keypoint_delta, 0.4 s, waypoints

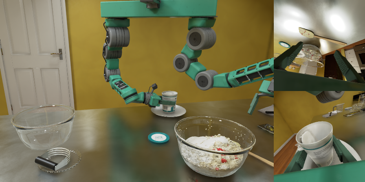R 197 416 1174, 95 19 24, 24 0 -97, 68. L 508 346 800, -45 84 -30, 56 0 -83, 104. Base. Camera 488, 0 29 96, 100 0 0

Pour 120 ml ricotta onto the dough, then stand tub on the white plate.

R499508499503501493499501509 L500500500 B500500500
